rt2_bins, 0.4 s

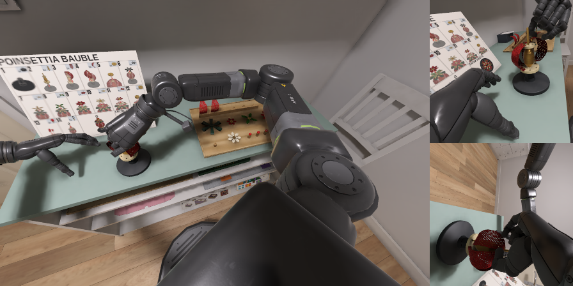R 461 -44 938, 58 29 -76, -43 90 1, 13, tips 17 27 107, 17 65 108, 7 44 68, -10 42 61, -22 40 55. L 563 85 861, -37 -39 -84, -31 91 -29, 96, tips 15 12 123, 21 -106 124, 4 -106 125, -13 -107 122, -28 -104 102. Base. Head -43 49. Camera 100 -53 1308, 40 -44 -80, -67 -74 7

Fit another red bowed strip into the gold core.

0 128 128 127 132 128 131 229 128 128 128 128 128 128 128 128 128 128 128 128 128 128 128 128 128 128 128 128 128 0 128 128 128 128 128 128 128 128 128 128 128 128 128 128 128 128 128 128 128 128
